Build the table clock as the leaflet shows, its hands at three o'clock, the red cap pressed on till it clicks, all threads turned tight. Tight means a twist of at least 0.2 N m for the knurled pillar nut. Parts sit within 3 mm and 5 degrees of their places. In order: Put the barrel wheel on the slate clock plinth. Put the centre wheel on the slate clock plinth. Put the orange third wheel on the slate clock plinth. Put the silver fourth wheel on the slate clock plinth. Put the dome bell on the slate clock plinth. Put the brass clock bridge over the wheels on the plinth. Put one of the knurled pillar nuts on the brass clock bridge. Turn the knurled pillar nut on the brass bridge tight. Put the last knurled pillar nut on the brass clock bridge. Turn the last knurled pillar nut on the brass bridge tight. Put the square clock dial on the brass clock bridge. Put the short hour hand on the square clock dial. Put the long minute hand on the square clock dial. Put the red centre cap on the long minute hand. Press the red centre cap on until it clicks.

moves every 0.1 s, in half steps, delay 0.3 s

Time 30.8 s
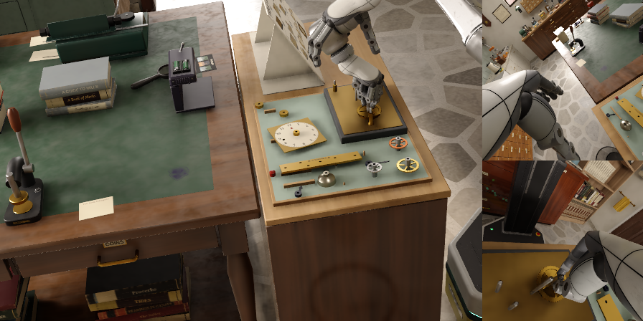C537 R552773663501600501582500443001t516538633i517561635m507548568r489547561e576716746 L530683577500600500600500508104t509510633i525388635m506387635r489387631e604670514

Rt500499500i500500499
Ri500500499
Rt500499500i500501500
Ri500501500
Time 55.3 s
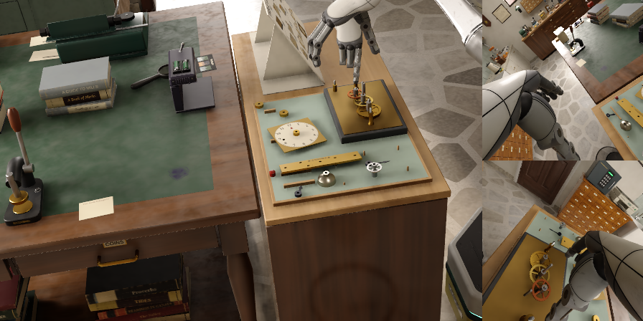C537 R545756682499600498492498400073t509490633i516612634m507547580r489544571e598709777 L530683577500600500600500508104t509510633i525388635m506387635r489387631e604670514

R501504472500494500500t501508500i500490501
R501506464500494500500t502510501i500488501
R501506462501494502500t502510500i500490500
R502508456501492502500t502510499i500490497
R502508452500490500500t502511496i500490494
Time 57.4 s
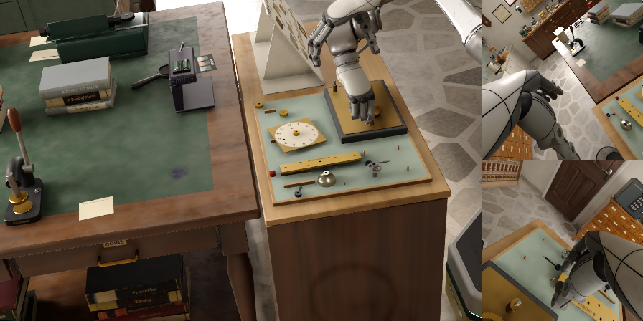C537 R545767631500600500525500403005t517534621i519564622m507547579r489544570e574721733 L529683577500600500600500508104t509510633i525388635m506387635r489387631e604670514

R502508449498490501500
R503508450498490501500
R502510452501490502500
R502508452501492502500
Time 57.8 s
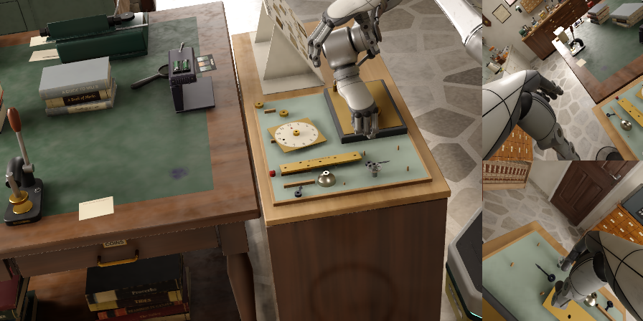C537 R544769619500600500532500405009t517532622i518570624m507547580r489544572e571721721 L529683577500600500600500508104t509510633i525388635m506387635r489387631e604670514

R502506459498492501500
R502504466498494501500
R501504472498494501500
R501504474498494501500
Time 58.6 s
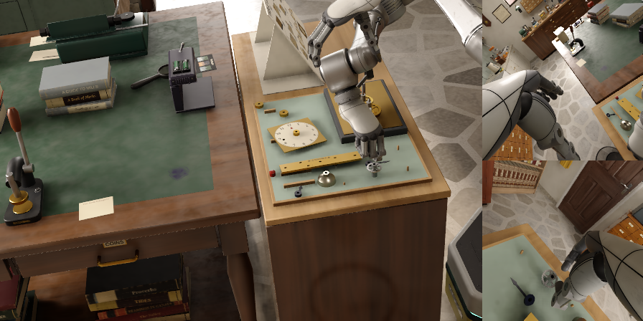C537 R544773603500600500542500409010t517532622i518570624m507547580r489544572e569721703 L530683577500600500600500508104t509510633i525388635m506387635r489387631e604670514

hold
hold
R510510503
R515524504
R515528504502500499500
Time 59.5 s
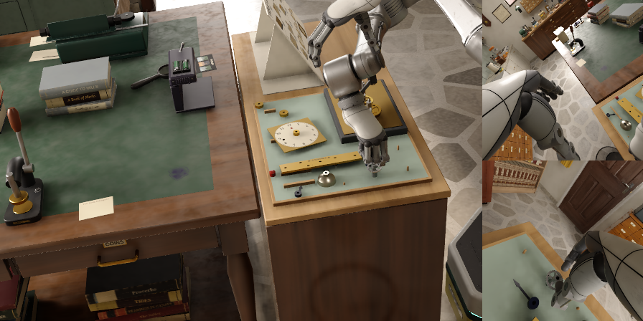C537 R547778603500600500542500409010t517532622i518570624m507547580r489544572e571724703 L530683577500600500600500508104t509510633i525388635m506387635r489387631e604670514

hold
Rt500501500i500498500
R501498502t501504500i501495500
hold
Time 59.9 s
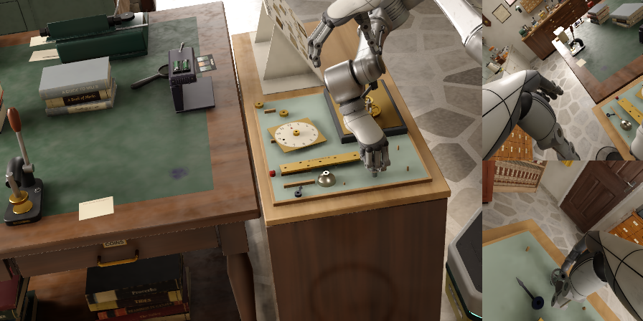C537 R547781603500600500542500409010t517532622i518570624m507547580r489544572e571725703 L530683577500600500600500508104t509510633i525388635m506387635r489387631e604670514

Rt501504500i501495500
Rt500504500i500495500
Rt500504500i500495500
Rt500501500i500499499
Rt500502499i501497498m500500499r500500499
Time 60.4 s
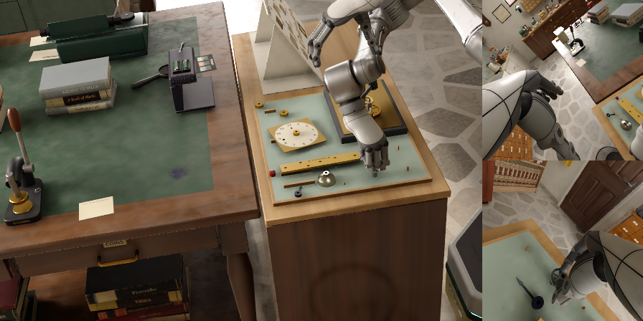C537 R547781603500600501542500409003t517536622i519564624m507547580r489544572e571725703 L530683577500600500600500508104t509510633i525388635m506387635r489387631e604670514

Rt500505498i501494497m500500497r500500497
Rt500507497i501492496m500500496
Rt500507498i501493497r500500497
Rt500508498m500500497r500500497
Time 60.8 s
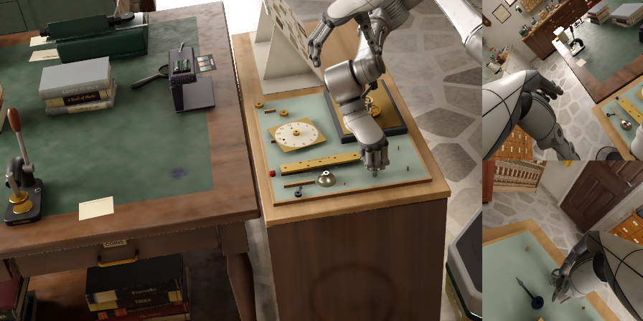C537 R547781603500600501542500409001t518538622i519562624m507547579r489544570e571725703 L530683577500600500600500508104t509510633i525388635m506387635r489387631e604670514

Rt500507498m500500497r500500497
Rt500507498m500500497r500500497
Rt500507498m500500497r500501497
hold
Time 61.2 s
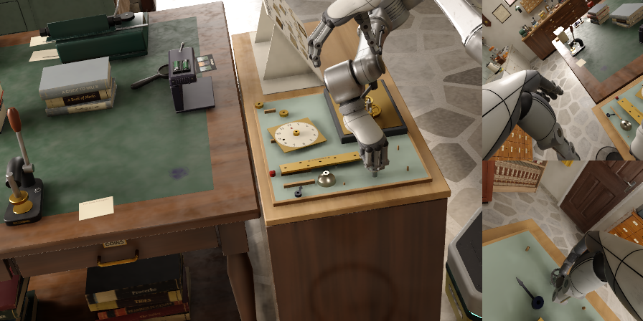C537 R547781603500600501542500409000t518538622i519561623m507547575r489544566e571725703 L530683577500600500600500508104t509510633i525388635m506387635r489387631e604670514

R502496503t500507498m500500497r500501497
R502494503
R501492502t500507498m500500497r500501498
R501488502
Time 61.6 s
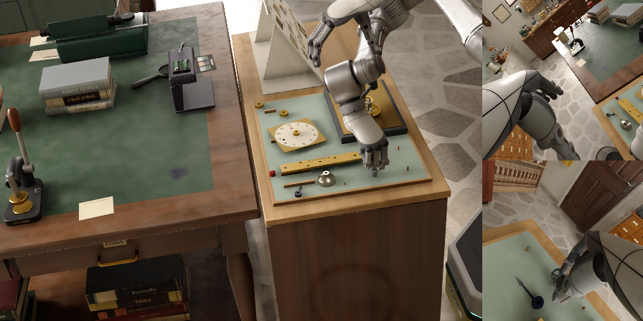C537 R547781603500600501542500409000t518538622i519561623m507547571r489545563e571725703 L530683577500600500600500508104t509510633i525388635m506387635r489387631e604670514

R502480503t500507497m500501498r500501499e493486500
R503472508
R504464529498494501500
R507458557500488500500t500507498i501493497m500501500
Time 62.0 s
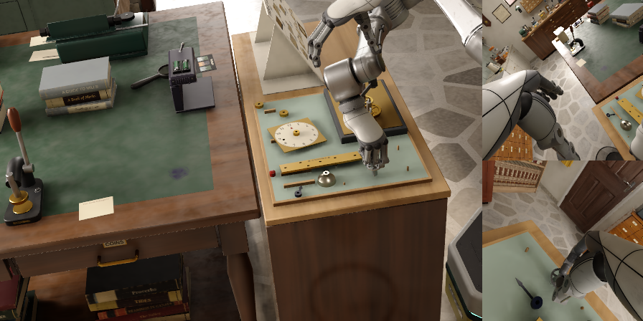C537 R547778603500600501542500409000t518538622i519561623m507547568r489546561e570723703 L530683577500600500600500508104t509510633i525388635m506387635r489387631e604670514

R508458581499486498500
R509460596499484498500
R508462601500484497500t500507498
R508464601500484497500t500507497
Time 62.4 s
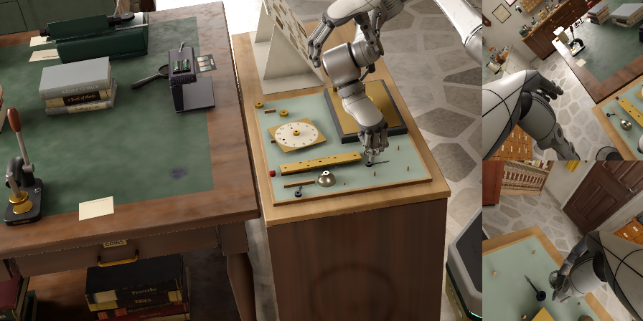C537 R548770614500600500549500413000t518539622i519561623m507548568r489546561e569720714 L530683577500600500600500508104t509510633i525388635m506387635r489387631e604670514

R509464600500482497500t500507497
R511464602500482497500t500507497e509468573
R509464603500484497500t500507498e512468570
R508464601500484497500t500507498
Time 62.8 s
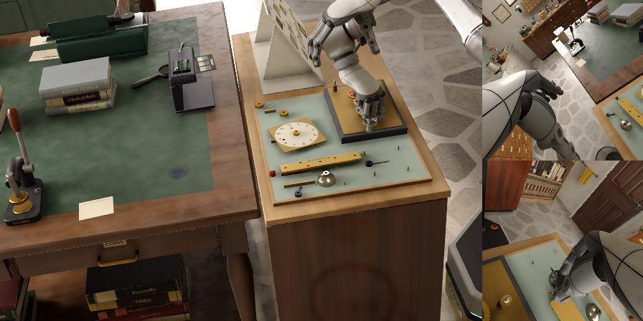C537 R549762636500600499559499419000t518539622i519561624m507549568r489546561e571716732 L530683577500600500600500508104t509510633i525388635m506387635r489387631e605670514

R508464601500482497500t500507498
R508464601500482497500t500507497
R511468602502484496500t500507497
R511476602502484496500t500507497
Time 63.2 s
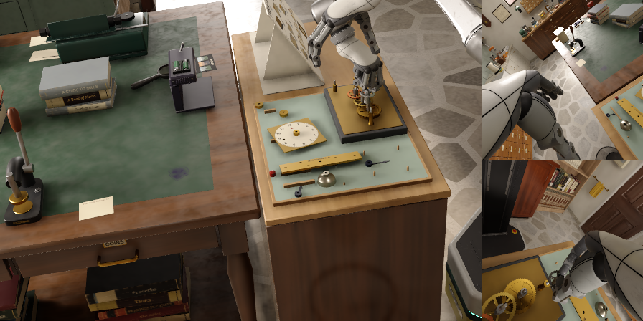C537 R551754658500600498569498427000t518540622i519561624m507549568r489546561e575709749 L530683577500600500600500508104t509510633i525388635m506387635r489387631e604670514

R507504594500484497500t500507497
R507536580500484497500t500507497
R504554549502486496500t500507497
R503556520502490499500t500507497
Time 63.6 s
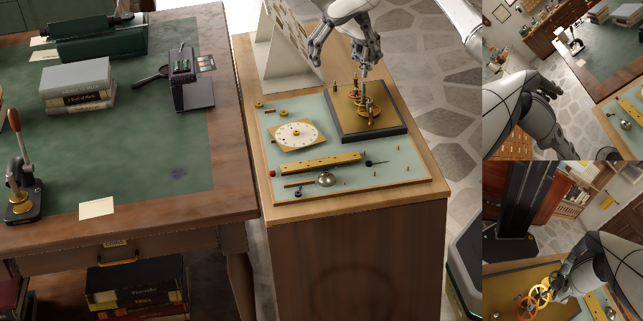C537 R552751679501600498577498436000t518540622i519561624m507549568r489546561e582705762 L530683577500600500600500508104t509510633i525388635m506387635r489387631e604670514

R504534505502494499500t500507497e497508492
Rt500507497e495500494
Rt500507497
Rt500507498
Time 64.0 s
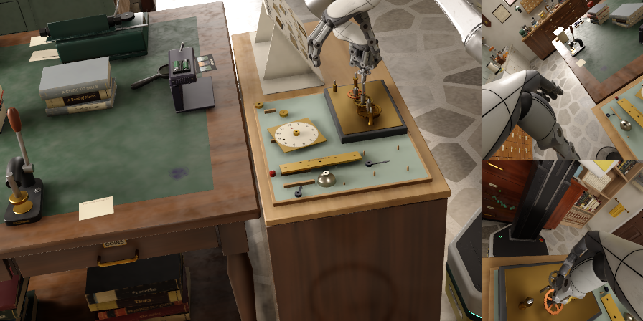C537 R553761686504600498582496443000t518540622i519561624m507549568r489546561e585708764 L529683577500600500600500508104t509510633i525388635m506387635r489387631e604670514

Rt500507498
R502500503t500507497
R502500506t499506497i501494497
R503502508t499503498i501496498
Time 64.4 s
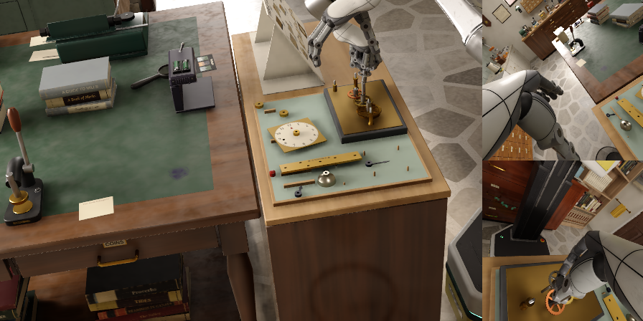C537 R553761686503600499582496443000t518540622i519561624m507549568r489546561e585709763 L530683577500600500600500508104t509510633i525388635m506387635r489387631e604670514

R505502506t499502499i500497499m500499502r500500501
Rt499502499m500499503r500499502
R503500500t499503499r500499503
Rt499503499m500500502
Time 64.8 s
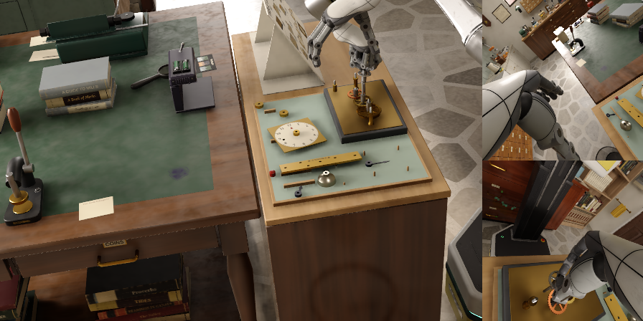C537 R553762688503600499582496443000t518539622i519561624m507548568r489546561e585709764 L530683577500600500600500508104t509510633i525388635m506387635r489387631e604670514

Rt499503499i501497499
Rt499503499
Rt499503499
R503500498t499503499
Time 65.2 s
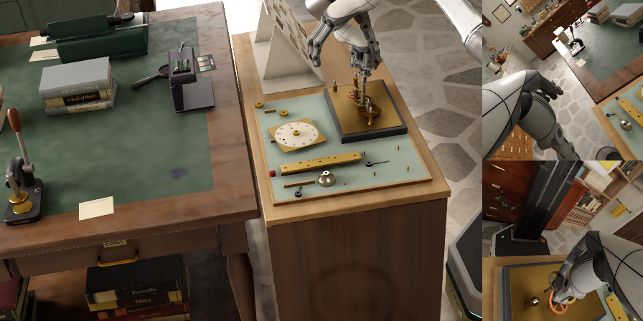C537 R553762688503600499582496443000t518539622i519561624m507548571r489545564e585709764 L529683577500600500600500508104t509510633i525388635m506387635r489387631e604670514

R503504498t499504499m500500501
R502506499t499504499
Rt499504499
Rt499503499i500496498
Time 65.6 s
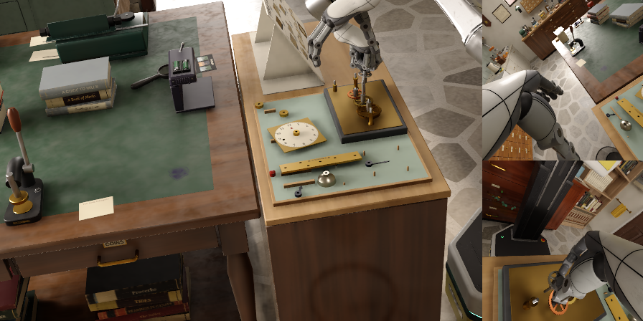C537 R553763687504600499582496443000t518539622i520561624m507548572r489545564e585709764 L530683577500600500600500508104t509510633i525388635m506387635r489387631e604670514

R503498500t499503499
Rt499503499
Rt499503498
R500500500t499503498
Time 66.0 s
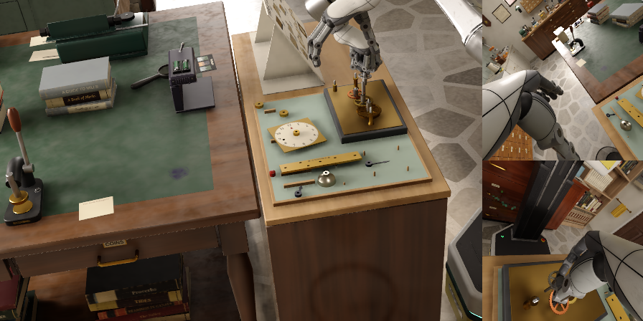C537 R553763687504600499582496443000t518540622i519561624m507548572r489545564e585710764 L529683577500600500600500508104t509510633i525388635m506387635r489387631e604670514

R499504498t499503498
R498504497t499504499
R496504495t499504499
R498506497t499504499
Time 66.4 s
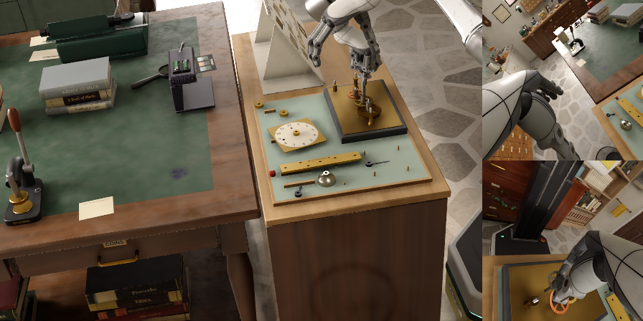C537 R553764687504600499582496443000t518539622i519560624m507548572r489545564e585710764 L530683577500600500600500508104t509510633i525388635m506387635r489387631e604670514

R500510497t499504499
R502516499t499503499
R502520499t499503499
R503522500t499503499
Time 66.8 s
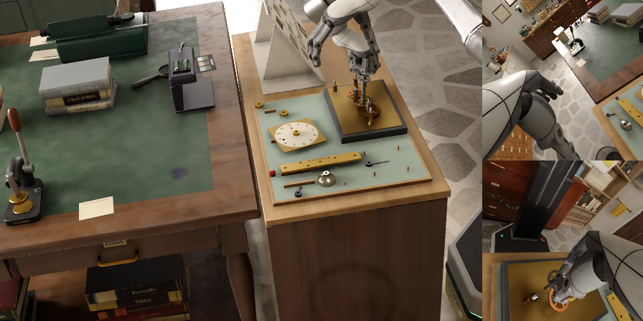C537 R552766686504600499582496443000t518539622i519560624m507548572r489545564e585711762 L529683577500600500600500508104t509510633i525388635m506387635r489387631e604670514

R503522500t499503499
R503518500t499503499
R503512500t499504498i501496498
R503506500t499503499
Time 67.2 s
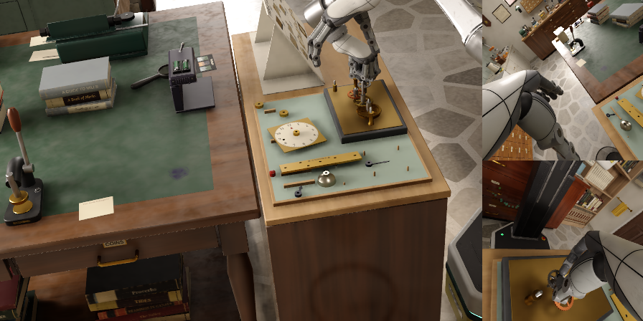C537 R552771686504600499582496443000t518539622i519560624m507548572r489545564e585714761 L529683577500600500600500508104t509510633i525388635m506387635r489387631e604670514

Rt499503499
Rt499504499
Rt499504499
Rt499503499i500497499
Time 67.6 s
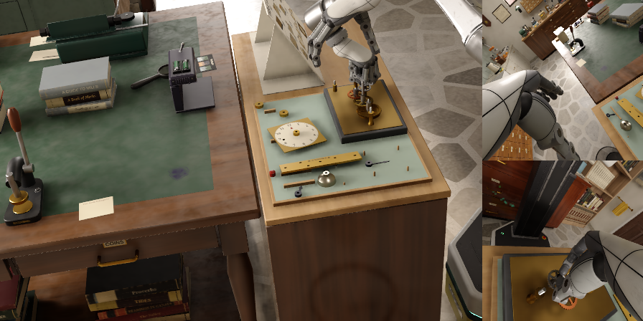C537 R552773686503600499582496443000t518539622i519560624m507548572r489545564e585715761 L530683577500600500600500508104t509510633i525388635m506387635r489387631e604670514

Rt500501500i500499500
Rt500499500i500501500
hold
Rt500498500i500502500
hold
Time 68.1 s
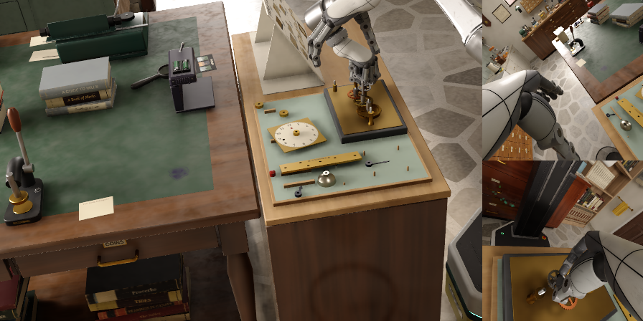C537 R552773686504600499582496443000t518539622i519560624m507548572r489545564e586715761 L530683577500600500600500508104t509510633i525388635m506387635r489387631e604670514

Rt499496500i499505500m500500502r500499503
Rt499494500i499507500m500499505r500499505
Rt499496500m499499506r500499505
Rm499500502r500499504
Rm500500502
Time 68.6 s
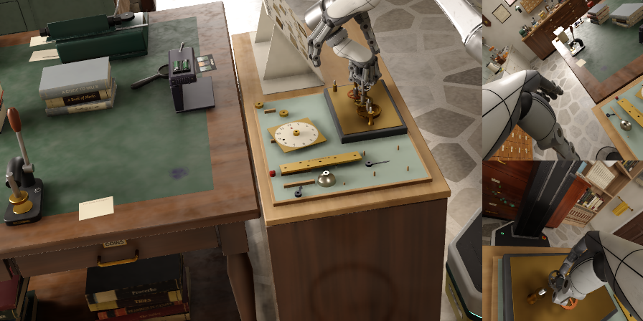C537 R552773686504600499582496443004t517536622i519565624m507548574r489544565e586715761 L530683577500600500600500508104t509510633i525388635m506387635r489387631e604670514

Rm500500502r500500502
hold
hold
R503478500
R503456500
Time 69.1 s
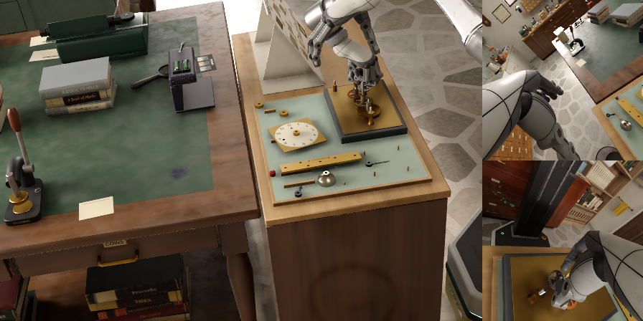C537 R552773686504600499582496443008t517533622i518569624m507547579r489544571e586715761 L530683577500600500600500508104t509510633i525388635m506387635r489387631e604670514

R503440500
R501432502
R501440502
R503456500e491474502
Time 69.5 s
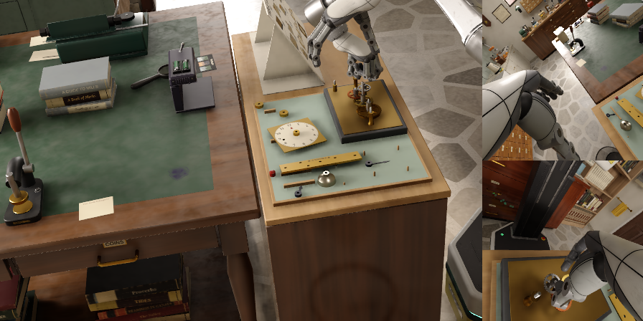C537 R552765686503600499582497443009t517533622i518569624m507547579r489544571e585711763 L529683577500600500600500508104t509510633i525388635m506387635r489387631e604670514

R503476500500500500500
R502492499
hold
hold
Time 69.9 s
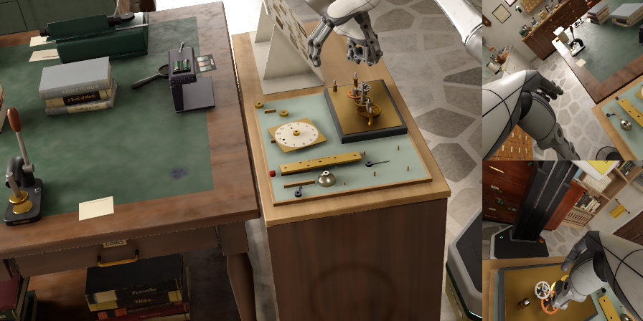C537 R552755686503600499582497443009t517533622i518569624m507547579r489544571e584705764 L530683577500600500600500508104t509510633i525388635m506387635r489387631e604670514

hold
B501505500
B501514500
B502523500
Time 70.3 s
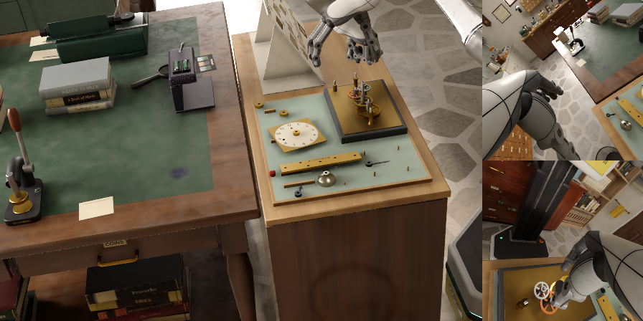C537 R552755686503600499582497443009t517533622i518569624m507547579r489544571e583705764 L529683577500600500600500508104t509510633i525388635m506387635r489387631e604670514

B504532501
B505541501
B505548501
B506554502
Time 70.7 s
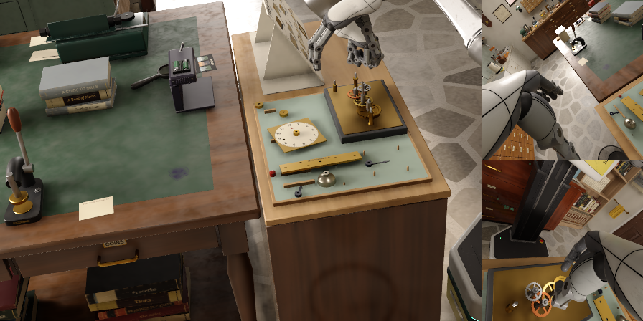C537 R552755677503600498582497443009t517533622i518569624m507547579r489544571e583705754 L529683568500600500600500508104t509510633i525388635m506387635r489387631e605670504

B506559502
R503498500 B507564501
B507566501
B507567502
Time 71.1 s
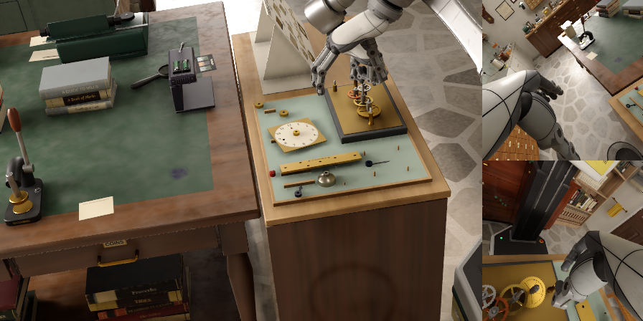C537 R551755652503600499582497443009t517533622i518569624m507547579r489544571e582705730 L529683544500600500600500509104t509510633i525388635m506387635r489387631e604670481

B507567502
B507565502
B507562501
B507557501
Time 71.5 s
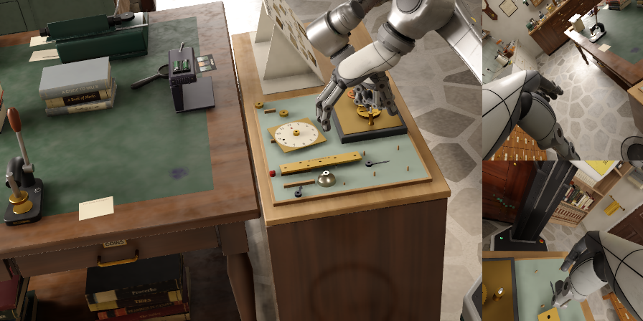C537 R550755622503600499582497443009t517533622i518569624m507547579r489544571e581705700 L529683512500600500600500509104t509510633i525388635m506387635r489387631e604670451

B506552501
B505545501
B504537501
B503529501
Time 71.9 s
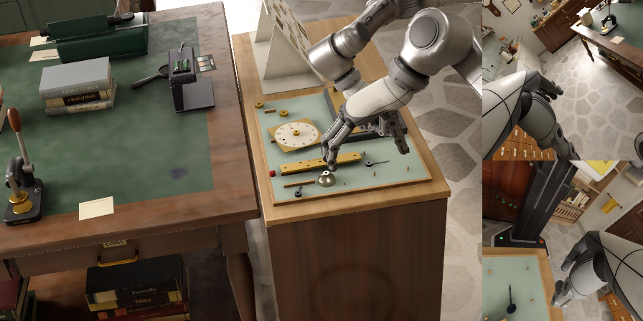C537 R550755595503600499583497444009t517533622i518569624m507547579r489544571e580705674 L528683486500600500600500509104t509510633i525388635m506387635r489387631e604670425

B502519501
B501510500
hold
hold
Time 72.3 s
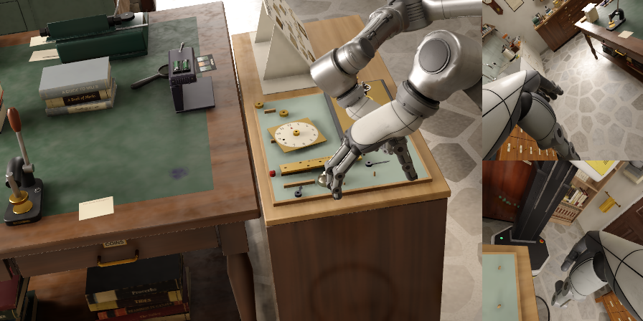C537 R549755581503600499583497444009t517533622i518569624m507547579r489544571e580705660 L529683472500600500600500510104t509510633i525388635m506387635r489387631e604670411

hold
hold
R500500500500502500500
R492504506500510500500t500498500i500502499
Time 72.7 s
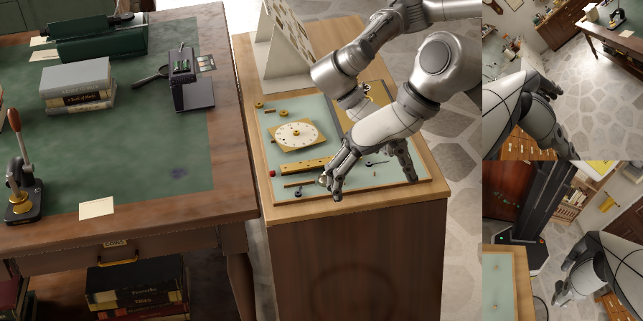C537 R549755582503600499583497444009t517533622i518569624m507547579r489544571e580705659 L529683472500600500600500510104t509510633i525388635m506387635r489387631e604670410

R481510514501518502500
R473516520501526502500
R468520524498530501500m500500501
R463522525500532503500
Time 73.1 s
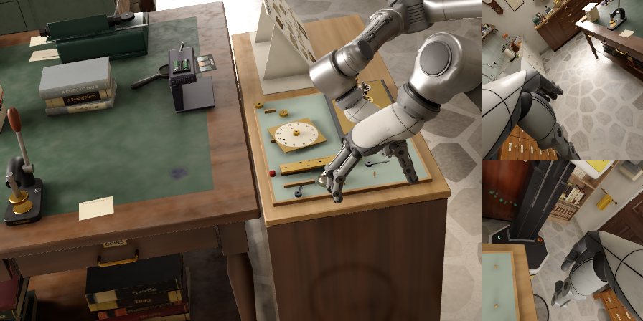C537 R547756583503600499578497438011t517532622i518571623m507547580r489544571e581706660 L529683472500600500600500510104t509510633i525388635m506387635r489387631e604670410

R465520523501534502500
R465520523501534502500
R465520523500534503500
R465520523500534503500
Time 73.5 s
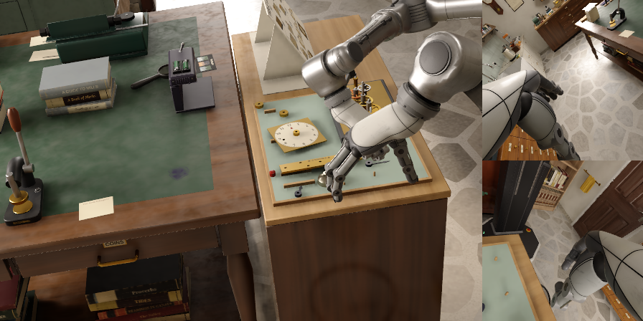C537 R539761588503600499561497421011t516531622i518571623m507547580r489544571e584707664 L529683472500600500600500510104t509510633i525388635m506387635r489387631e604670410

R465522523501532502500
R465520523501532502500
R465520523502534503500
R464520522502534503500
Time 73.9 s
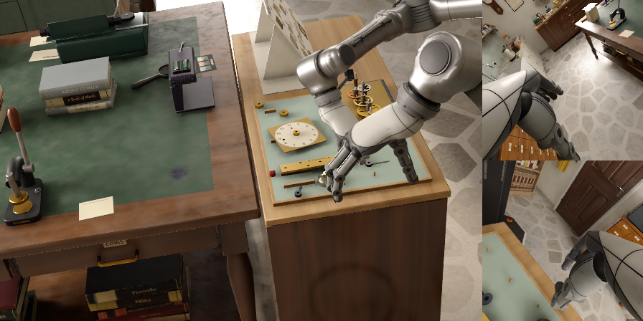C537 R530766593502600499539498408011t516531622i518571623m507547580r489544571e587709666 L529683472500600500600500510104t509510633i525388635m506387635r489387631e604670410

R464520522500534503500
R465522523500532503500e504504502
R467520522501530502500
R470516517501528502500
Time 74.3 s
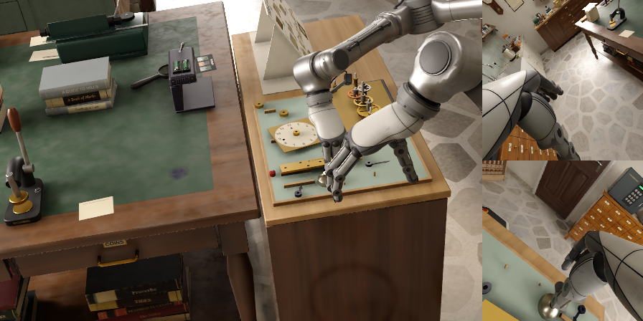C537 R522771598501600499514499401012t516531622i518571623m507547580r489544571e589711667 L529683472500600500600500510104t509510633i525388635m506387635r489387631e604670410

R480512513501522502500
R490504507
hold
hold
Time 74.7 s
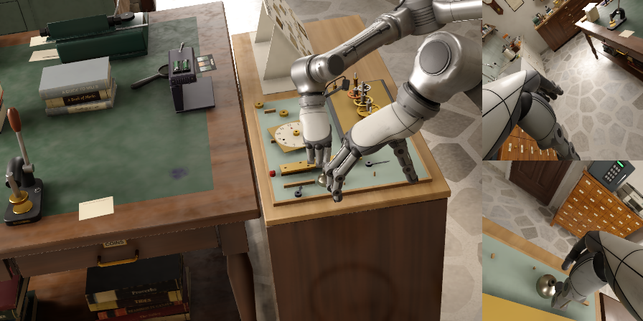C537 R515776602501600500493500400012t516531622i518571623m507547580r489544571e590712668 L529683472500600500600500510104t509510633i525388635m506387635r489387631e604670410

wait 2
R502498499
R500498497
R502498496
hold
R502498499
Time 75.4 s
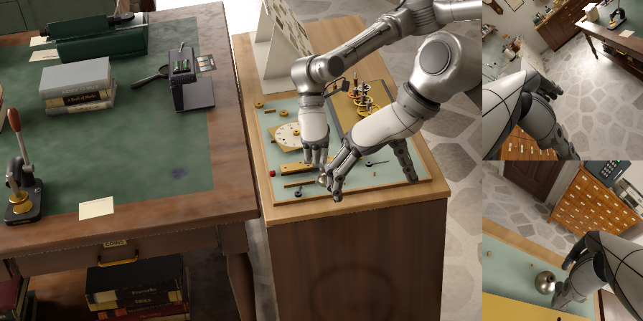C537 R514776602500600500492500400012t516531622i518571623m507547580r489544571e590712668 L529683472500600500600500510104t509510633i525388635m506387635r489387631e604670410

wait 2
R509510498500502500500
R514524499
R513528500
R510524500
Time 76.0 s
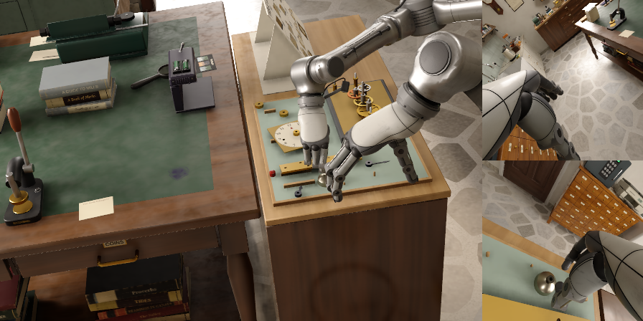C537 R515776602500600500492500400012t516531622i518571623m507547580r489544571e590712668 L529683472500600500600500510104t509510633i525388635m506387635r489387631e604670410

R504518499
R502512499
R503504500500500503500
R503500500
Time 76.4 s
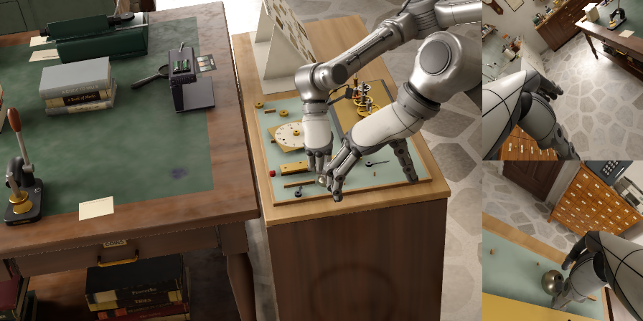C537 R517782602501600500492500400012t516531622i518571623m507547580r489544571e591715667 L529683472500600500600500510104t509510633i525388635m506387635r489387631e604670410

hold
Rt500502500i499499500
Rt501505500i500496500
hold
